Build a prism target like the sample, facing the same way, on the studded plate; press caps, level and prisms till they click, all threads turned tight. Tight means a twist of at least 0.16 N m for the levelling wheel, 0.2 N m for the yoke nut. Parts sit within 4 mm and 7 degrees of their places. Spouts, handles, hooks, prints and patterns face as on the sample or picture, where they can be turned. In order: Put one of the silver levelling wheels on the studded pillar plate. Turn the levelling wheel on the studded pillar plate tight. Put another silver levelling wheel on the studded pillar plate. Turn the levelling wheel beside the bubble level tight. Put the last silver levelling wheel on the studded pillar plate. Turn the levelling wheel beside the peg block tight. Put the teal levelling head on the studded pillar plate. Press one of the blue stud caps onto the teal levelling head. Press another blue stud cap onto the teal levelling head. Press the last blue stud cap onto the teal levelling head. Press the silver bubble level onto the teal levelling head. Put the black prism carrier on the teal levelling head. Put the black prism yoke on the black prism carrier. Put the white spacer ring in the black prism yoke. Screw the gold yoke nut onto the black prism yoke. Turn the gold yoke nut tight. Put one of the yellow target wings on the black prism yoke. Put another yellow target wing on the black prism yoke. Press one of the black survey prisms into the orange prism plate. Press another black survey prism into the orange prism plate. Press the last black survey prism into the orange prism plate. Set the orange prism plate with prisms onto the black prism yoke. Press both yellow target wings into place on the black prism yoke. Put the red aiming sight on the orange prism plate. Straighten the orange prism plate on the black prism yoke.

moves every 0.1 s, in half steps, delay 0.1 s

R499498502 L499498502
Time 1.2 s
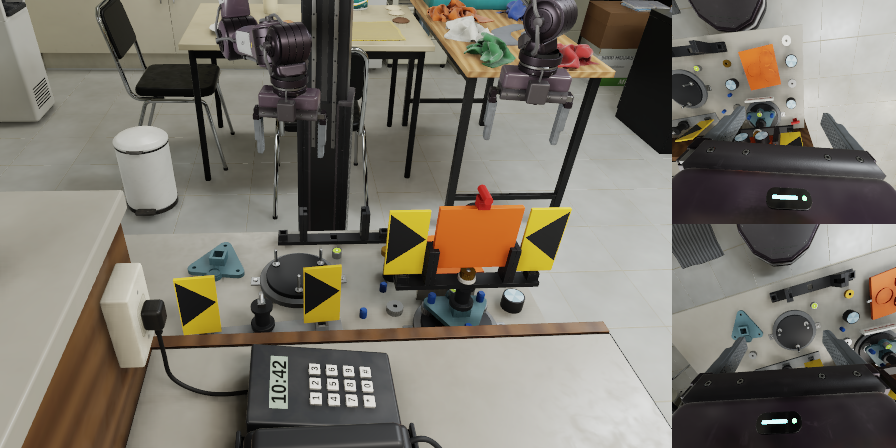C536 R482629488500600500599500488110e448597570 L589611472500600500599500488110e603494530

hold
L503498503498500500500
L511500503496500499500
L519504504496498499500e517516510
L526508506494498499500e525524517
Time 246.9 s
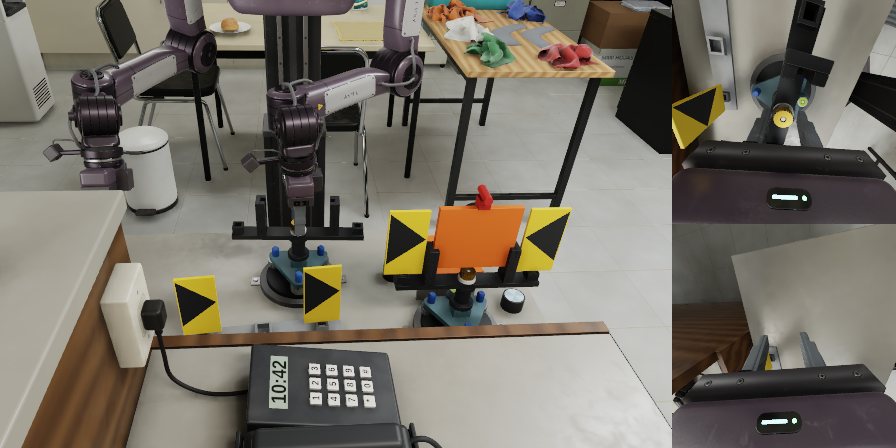C536 R402652446502594466495534594044e424596547 L487657463500600500474500597037e537599526

L500498502500402500500e498498499
L501498504500440500500
L501500504500480500500
L502500501
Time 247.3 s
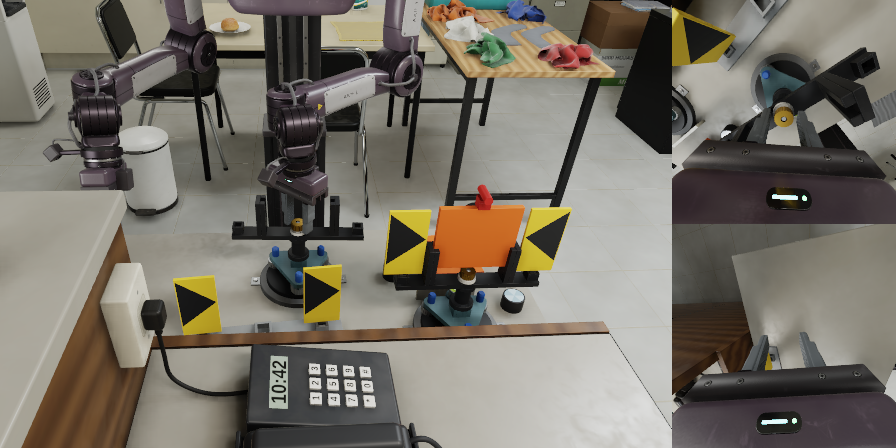C536 R402652446502594466495535594044e424596547 L487657463500600501420499560037e536599526

hold
L502498501498500500463
hold
hold
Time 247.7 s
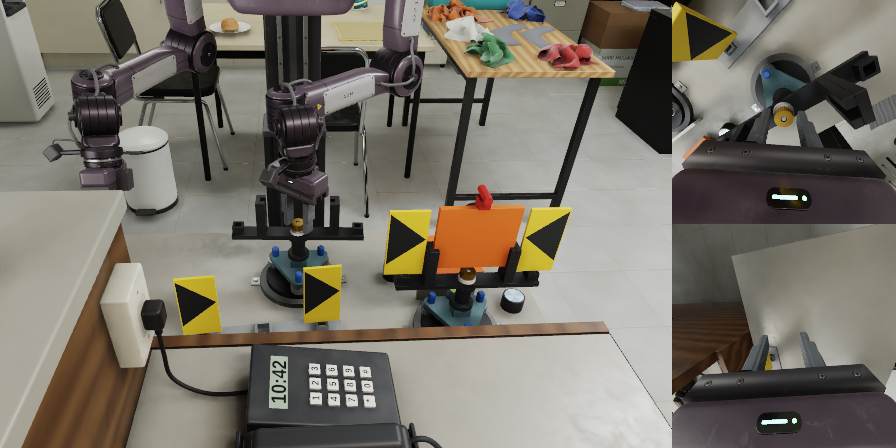C536 R402652446502594466495534594044e424596547 L487657463500600500419500559037e536599526

hold
hold
hold
L500500502500506500500
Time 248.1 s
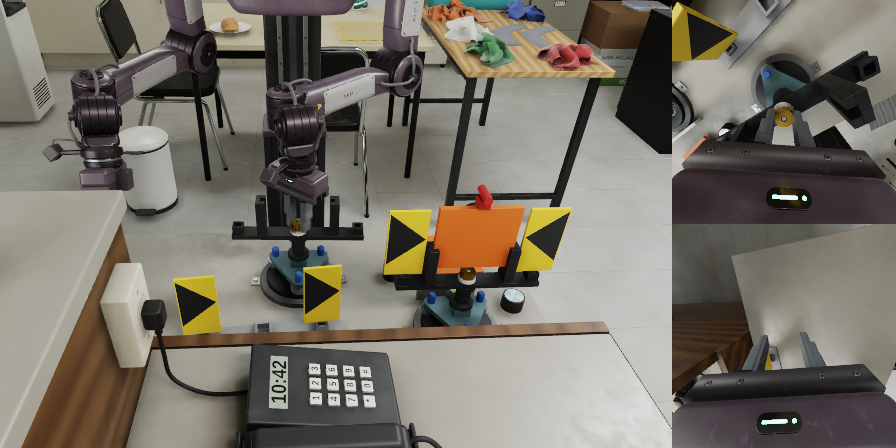C536 R402652446502594466495534594044e424596547 L487657463500600500419500559024e536599526

L500500502500526500500
L502500501500550500500
L502500501500574500500
L501500504500594500500
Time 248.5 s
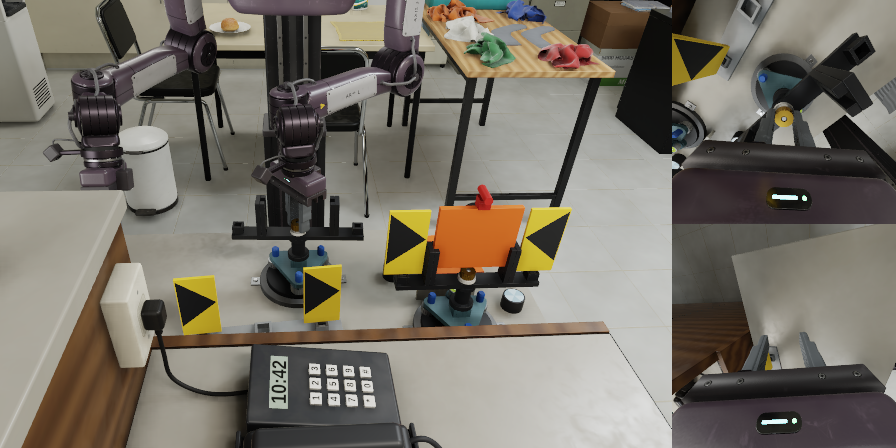C536 R402652446502594466495535594044e424596547 L487657463500600500439500579024e537599527

L501500504500602500500
L501500504500604500500
L501500504500604500500
L501500504502604501500
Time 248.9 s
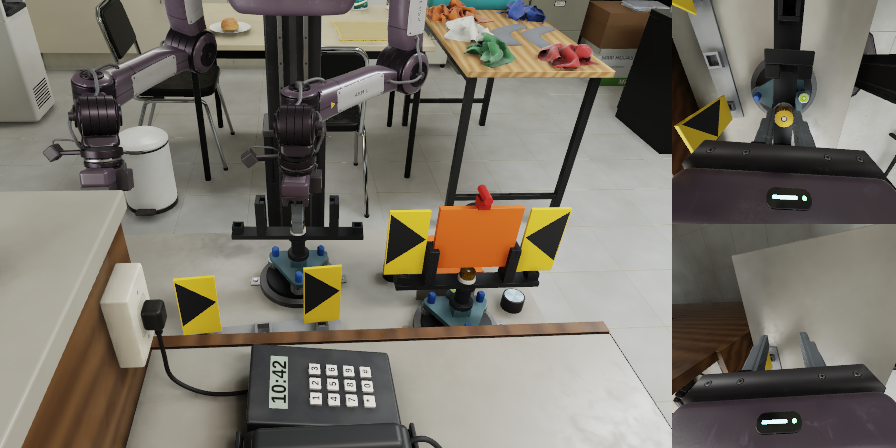C536 R402652446502594466495534594044e424596547 L487657463500600499513501599024e540599531

L501500504502604501500
L501500504500604500500
L503500503500604500500
L503500503502604500500
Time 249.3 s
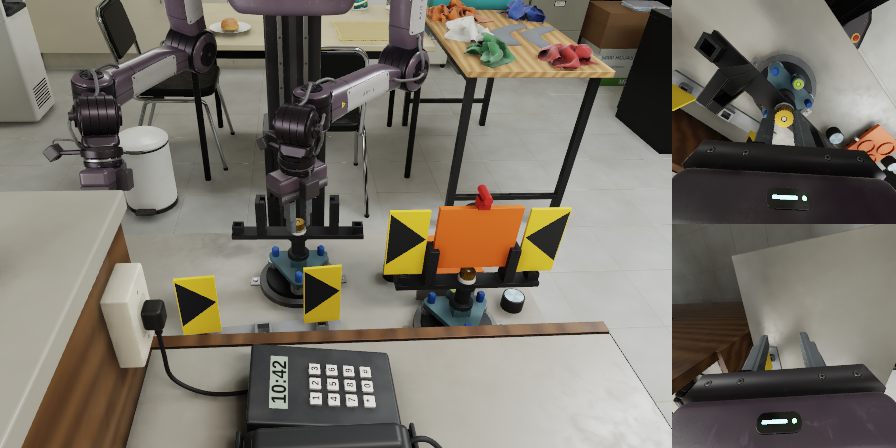C536 R402652446502594466495535594044e424596547 L487657463500600499581500559024e541599534

L501500504502602500500
L500500502500602500500
L502500501500604500500
L502500501500604500500
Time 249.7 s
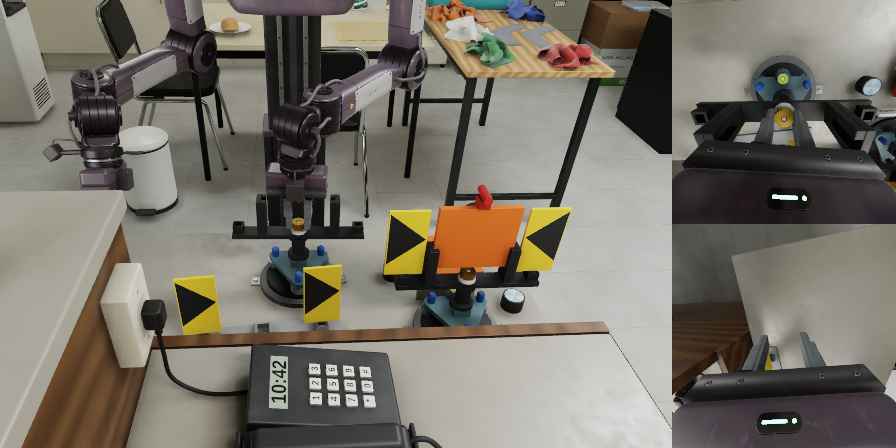C536 R402652446502594466495534594044e424596547 L487657463500600500599500483024e541599536

L502500501500604500500
L500500502500604500500
L500500502500604502500
L501500504500602502500
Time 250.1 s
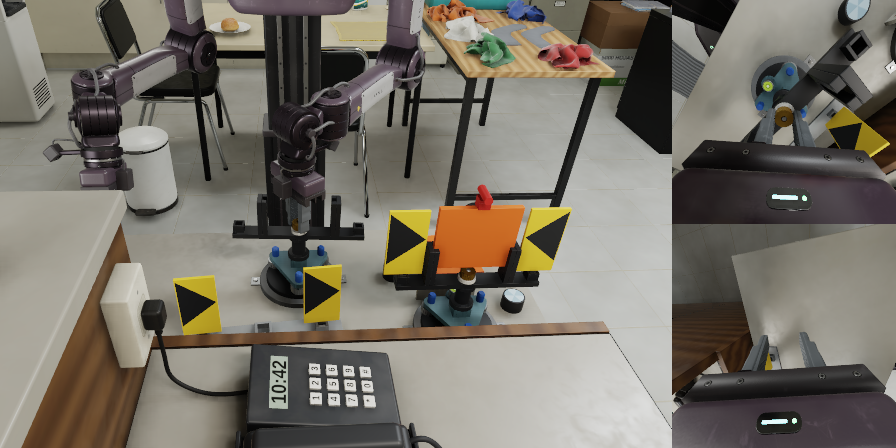C536 R402652446502594466495534594044e424596547 L487657463500600500556500417024e540599536

L501500504500604500500
L503500503500604500500
L503500503502602500500
L503500503502604500500
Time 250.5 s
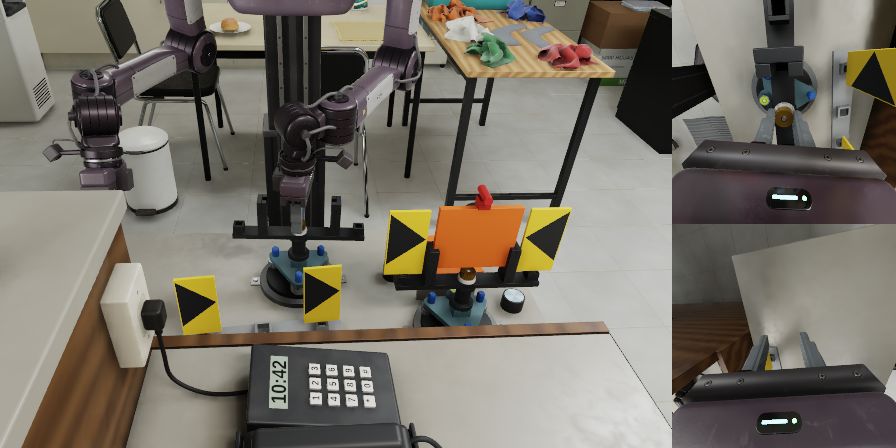C536 R402652446502594466495535594044e424596547 L487657463500600500479499402024e538599534

L503500503500604500500
L502500501500602500500
L502500501500604500500
L502500501500604500500e488498484
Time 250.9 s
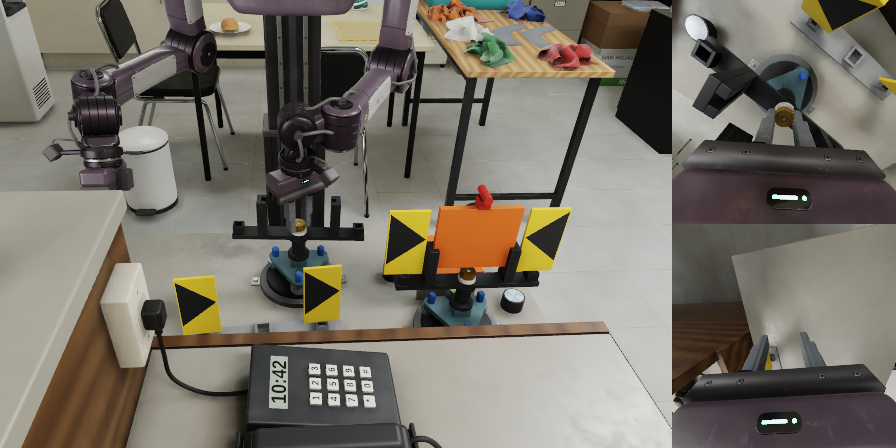C536 R402652446502594466495535594044e424596547 L487657463500600500415500448024e534599531

L502500501500602500500e494498491
L500500502500604500500e499500496
L500500502500604500500e502500500
L502500501500604500500e501500498
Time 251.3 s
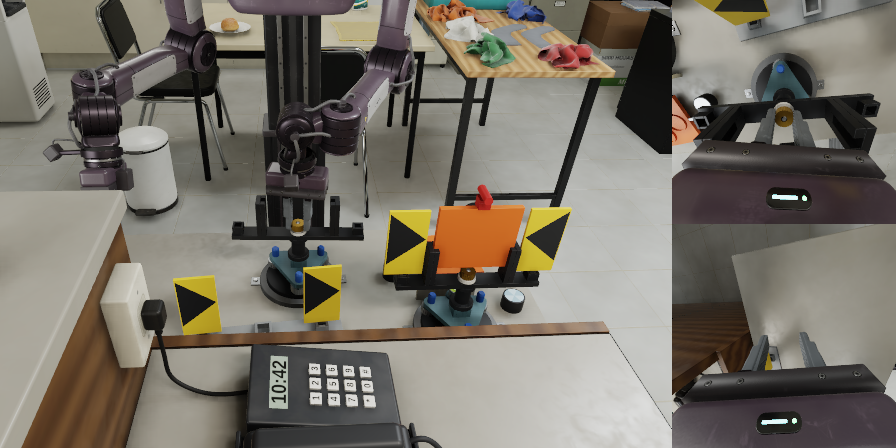C536 R402652446502594466495535594044e424596547 L487657463500600500403500525024e533599529

L502500501498604500500e501500498
L502500501500604502500e499500496
L500500502500604502500
L501500504500598500500e495498487
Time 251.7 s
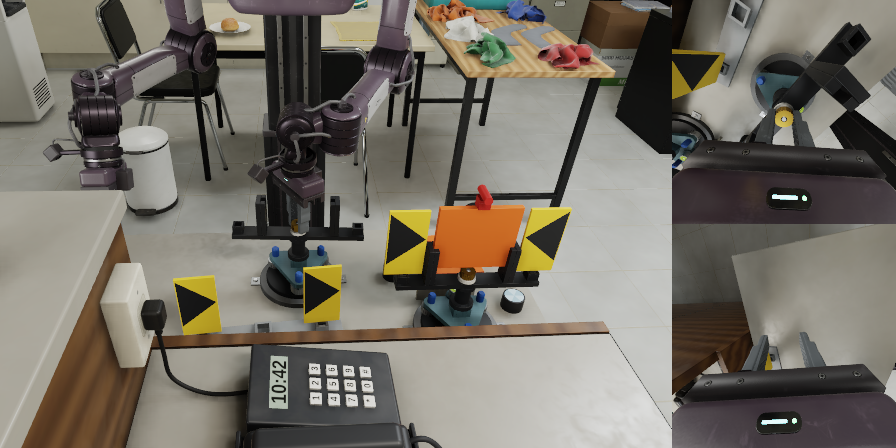C536 R402652446502594466495535594044e424596547 L487657463500600500451500587023e533599529

L501500504500560500500
hold
L501500504500502502500
hold
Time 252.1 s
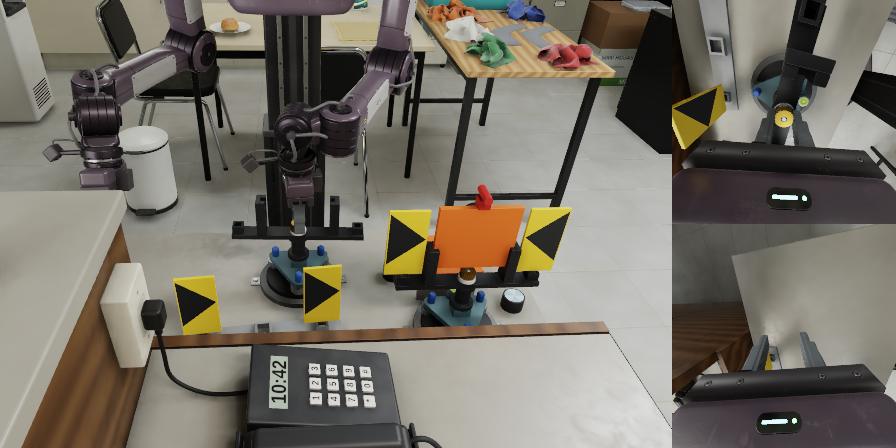C536 R402652446502594466495534594044e424596547 L487657463501600499485501599023e533599527

hold
L500500502502500501514
hold
hold
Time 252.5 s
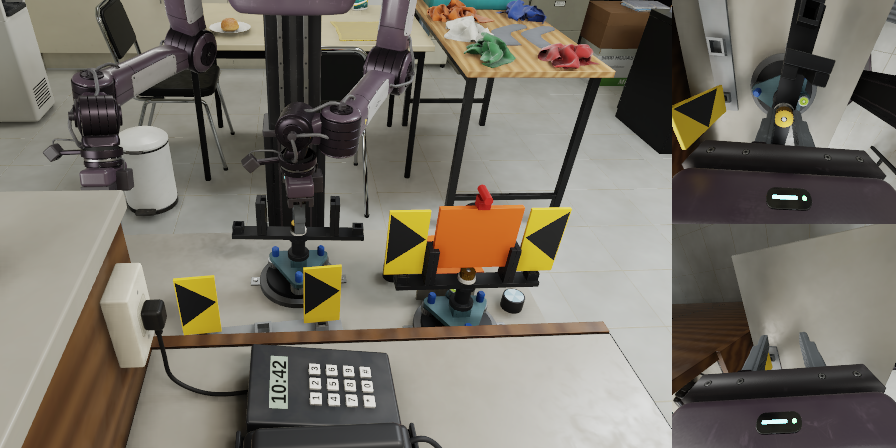C536 R402652446502594466495534594044e424596547 L487657463500600500486500599023e532599527

hold
hold
L500498502
L500498502500494500500
L502498501500474500500
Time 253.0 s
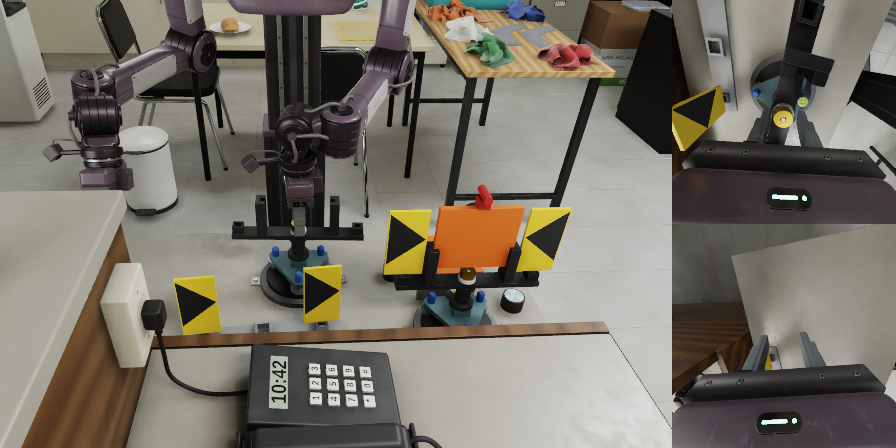C536 R402652446502594466495534594044e424596547 L487657463500600500486499599037e532599527

L502498501500450500500
L502500501498424500500
L502500501498406499500
L503498503500398500500
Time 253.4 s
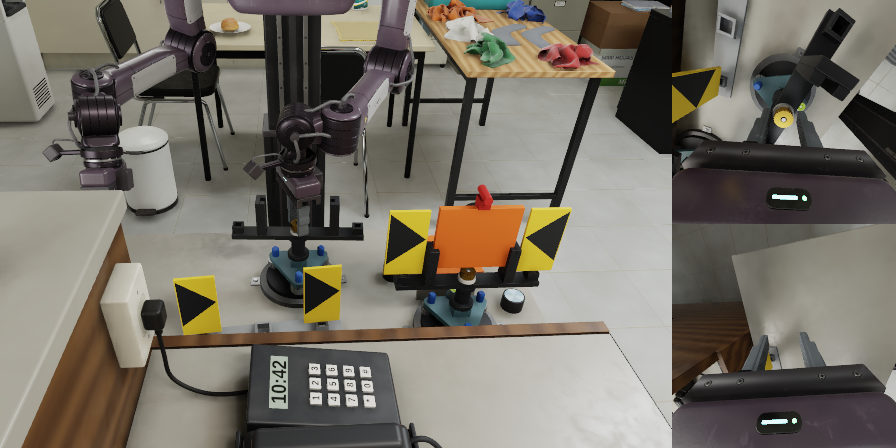C536 R402652446502594466495534594044e424596547 L486657463500600500451500587037e533599529

L501498504500398500500
L500500502500396500500
L502500501500396500500
L502498501498398500500
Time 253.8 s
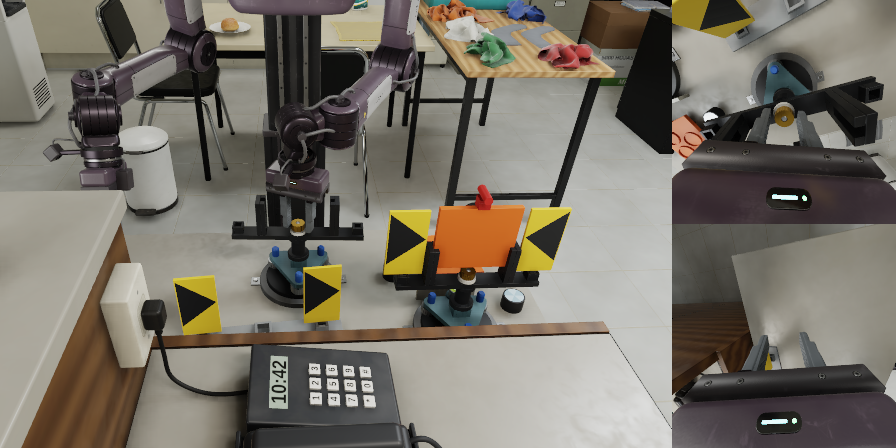C536 R402652446502594466495535594044e424596547 L487657463500600501403500525037e536599533

L502498501498398499500
L500498502500396500500
L500500502500396500500
L502500501500398500500
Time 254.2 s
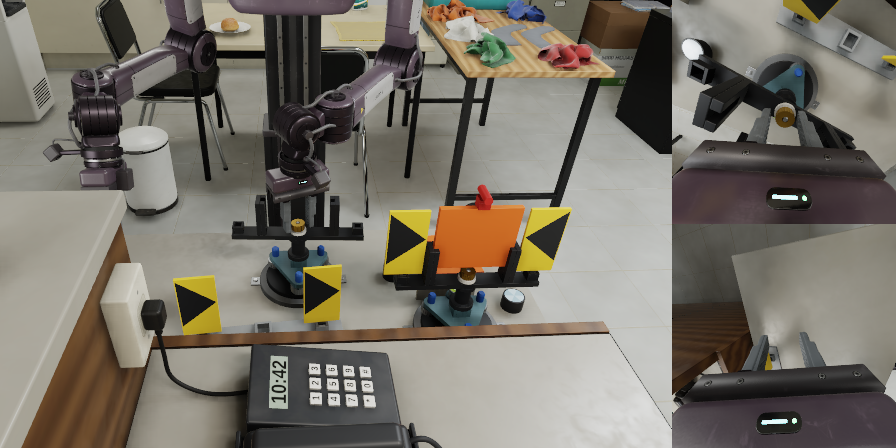C536 R402652446502594466495534594044e424596547 L487657463500600500415500447037e538599535

L502498501500398500500
L500498502500396500500
L500500502500396498500
L502500501500398498500
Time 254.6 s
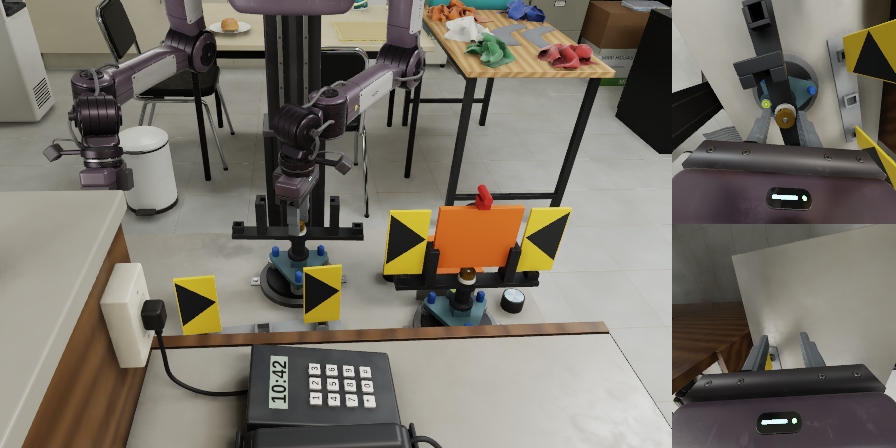C536 R402652446502594466495534594044e424596547 L487657463500600501479500402037e540599536

L502498501500398500500
L502498501500396500500
L500500502500396500500
L500500502500396500500
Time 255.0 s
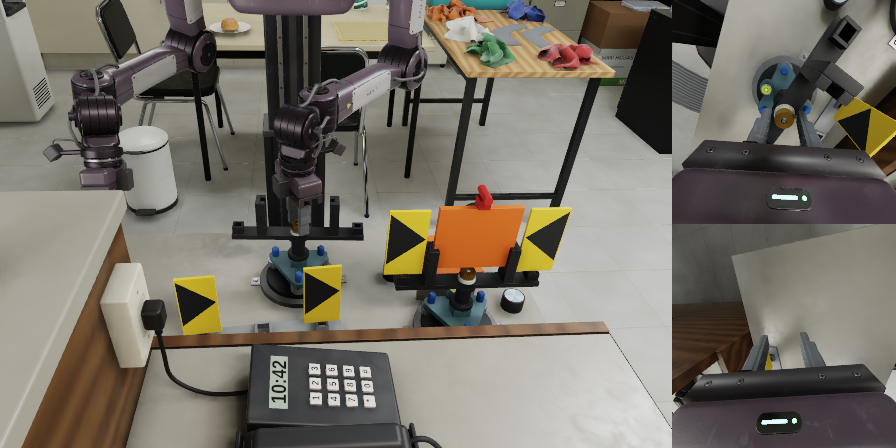C536 R402652446502594466495534594044e424596547 L487657463500600500555501417037e541599535

L500498502500396500500
L502498501500396498500e492502477
L502500501500398498500
L500500502500398500500
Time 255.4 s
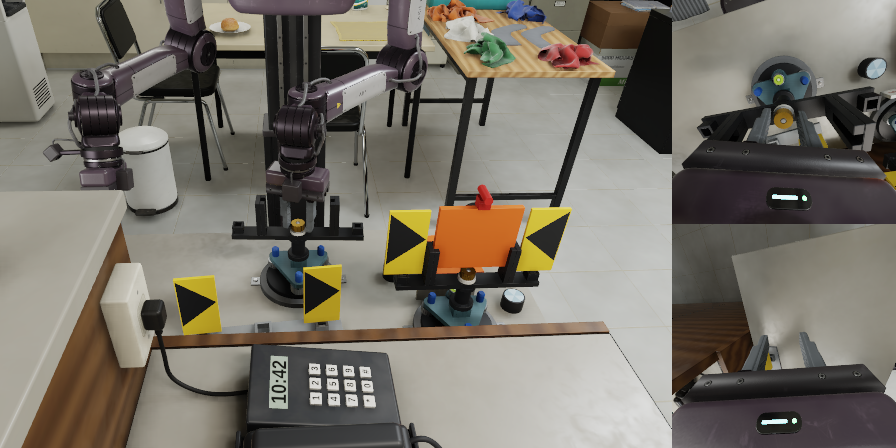C536 R402652446502594466495534594044e424596547 L487657463500600500599500483037e540599532

L500498502500396500500
L502498501500396500500
L502498501500398500500
L501500504500398500500e490500486
